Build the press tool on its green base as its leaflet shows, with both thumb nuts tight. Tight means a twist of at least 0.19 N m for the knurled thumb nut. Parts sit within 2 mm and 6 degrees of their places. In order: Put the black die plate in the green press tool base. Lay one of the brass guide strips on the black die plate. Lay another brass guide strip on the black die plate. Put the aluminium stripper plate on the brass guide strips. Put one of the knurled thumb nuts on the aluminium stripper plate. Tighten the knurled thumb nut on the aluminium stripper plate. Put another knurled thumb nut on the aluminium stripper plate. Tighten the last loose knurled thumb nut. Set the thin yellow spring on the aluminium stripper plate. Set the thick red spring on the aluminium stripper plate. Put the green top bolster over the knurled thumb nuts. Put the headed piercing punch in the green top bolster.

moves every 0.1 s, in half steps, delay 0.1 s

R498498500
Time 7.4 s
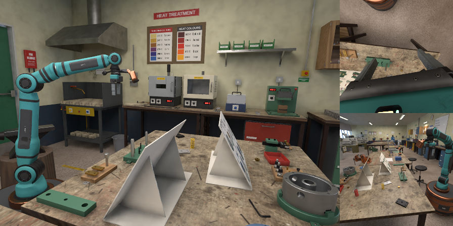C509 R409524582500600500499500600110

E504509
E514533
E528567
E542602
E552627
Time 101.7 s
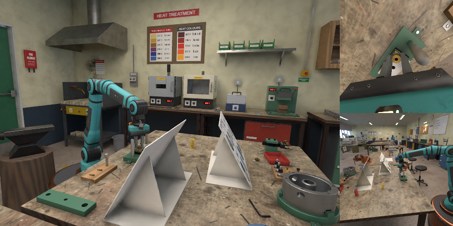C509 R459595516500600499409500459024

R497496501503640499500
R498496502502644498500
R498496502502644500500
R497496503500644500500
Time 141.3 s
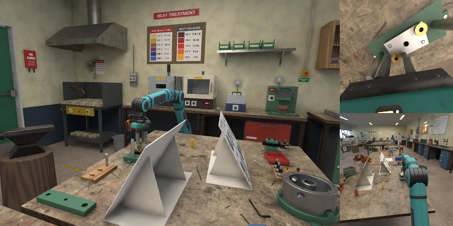C509 R457594537500600500458500409032

R499496503498358501500
R500496502500358500500
R500496502500358500500
R499496502500358500500
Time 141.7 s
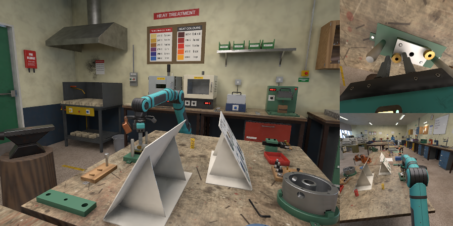C509 R457594537500600500530500405032

R499496502500358500500
R500496503500358500500
R501496502500358500500
R501496502500358500500
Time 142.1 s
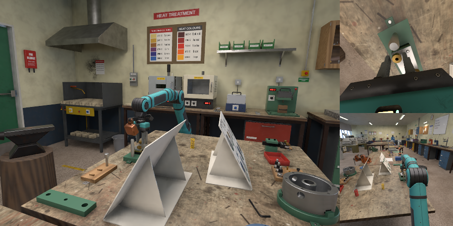C509 R457594537500600500595500468032

R498496502500358498500
R498496502500358498500
R500496502500358500500
R499496502500358500500
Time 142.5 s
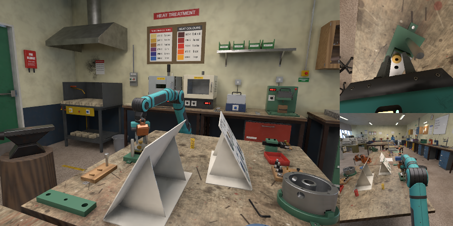C509 R457594536500600500592500539032

R500496503500358500500
R500496503500358500500
R499498503500358500500
R501496502500358500500
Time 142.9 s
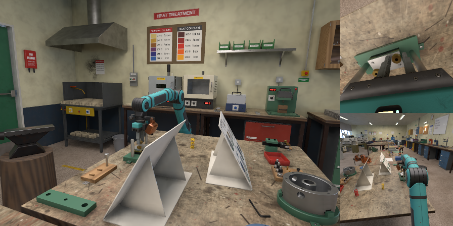C509 R457594536499600500522500597032

R500496502500358500500
R500496502500358500500
R499496502500366500500
R499498502502404501500
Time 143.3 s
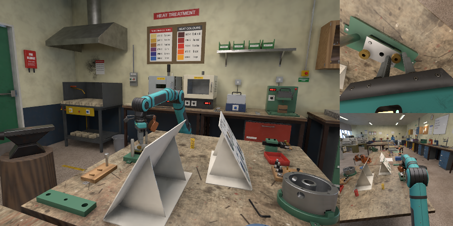C509 R457594536500600499443500582032

hold
hold
R500496503500498500468
hold
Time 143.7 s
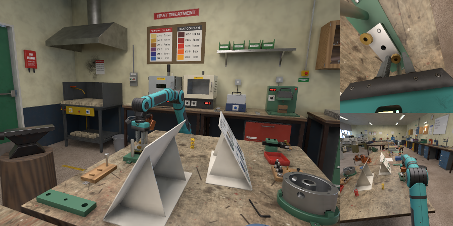C509 R457594536499600500420500560032

hold
hold
R498496504500508500500
R498496504500548500500
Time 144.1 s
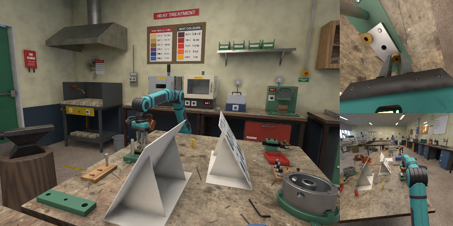C509 R457594536500600500420500560024

R498496504500592500500
R498496504500628500500
R499496504500640500500
R498496503500644500500
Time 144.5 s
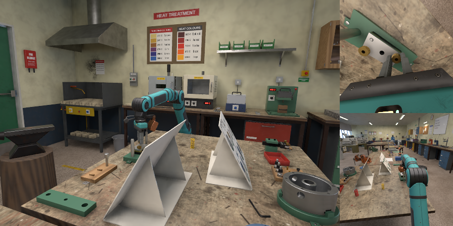C509 R457594536500600500469500595024

R499496504498644499500
R498496502498644500500
R498496502498644500500
R499496503500644500500
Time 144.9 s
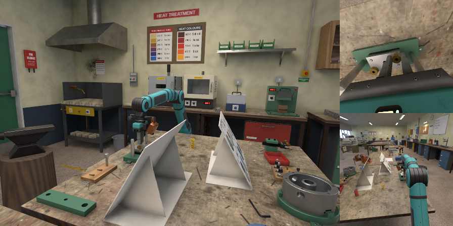C509 R457594536500600500550500587024

R498496501498644501500
R499496501499644501500
R497496500499644502500
R497496501499644502500
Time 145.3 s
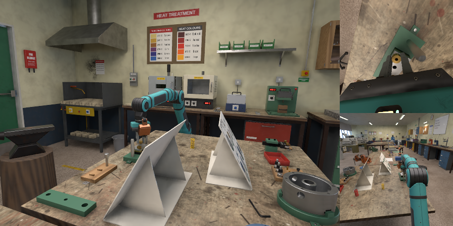C509 R457594537500600500598500521024

R498496502500644502500
R496496500498644502500
R496496501498644502500
R496496502499644503500
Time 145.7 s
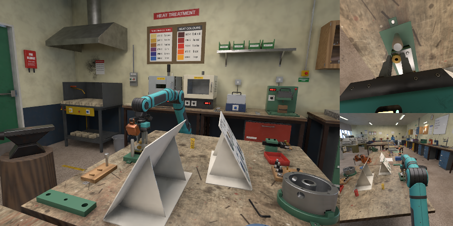C509 R458594537500600500581500442024

R496496501498644501500
R496496502499644501500
R496496502499644502500
R495496503499644502500
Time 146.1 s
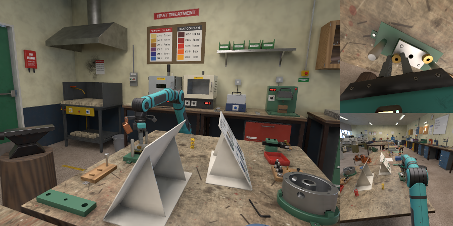C509 R458594536500600500511500401024

R496496502500644500500
R496496502500644500500
R495496504500644500500
R495496503501644502500
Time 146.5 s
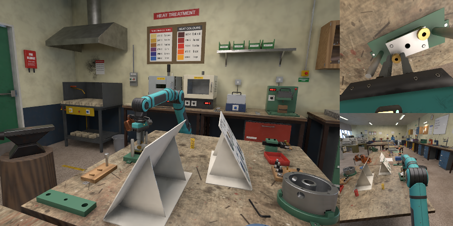C509 R458594536500600499434500425024

R495496504501644502500
R496496505502644501500
R496496505500636500500
R497496503500598500500
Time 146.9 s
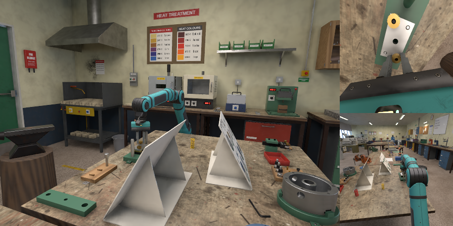C509 R458594536500600500400500498024

hold
R497496504500518500500
hold
hold
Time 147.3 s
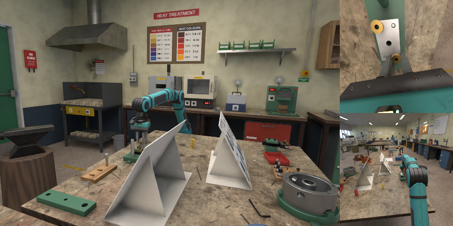C509 R457594536500600500402500521024

R497496505500500500510
R497496505500500500508
hold
hold
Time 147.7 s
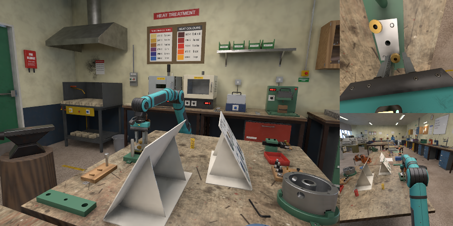C509 R457594537500600500402500521032

R500498502500492500500
R500498502500454500500
R500496502500410500500
R500496502500374500500
